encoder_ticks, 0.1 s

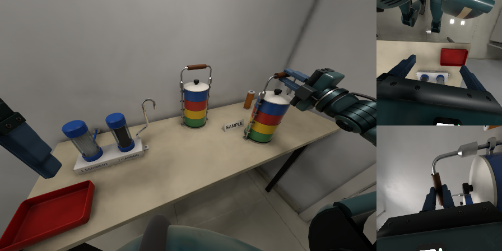R joints 141 112 -128 124 35 -11 -46, 474 -426 277, 97 15 19, 19 2 -98, 17. L joints 149 56 -99 128 -39 101 -106, 240 199 263, 0 0 -100, 0 100 0, 110. Torso joints 260. Base. Camera 112 -15 401, 78 -16 -61, -20 -98 0
3649,3327,592,3462,2446,1928,1521,17,3744,2684,921,3499,1601,3202,846,110,260,0,0,2048

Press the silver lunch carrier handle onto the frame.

3622,3325,588,3458,2453,1927,1515,0,3743,2677,921,3492,1602,3203,845,110,258,0,0,2048
